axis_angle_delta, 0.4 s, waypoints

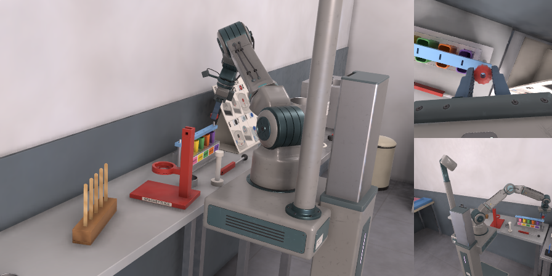R 519 -477 157, 23 9 -97, 39 -92 0, 29. Base. Camera -438 1356 701, 45 -84 -30, -87 -49 7

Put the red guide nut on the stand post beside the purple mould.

position: 0.0 0.0 -0.4; rotation: -0.41 0.01 -0.91 0.1; gripper: 2.4
base: 0.0 0.0 0.0
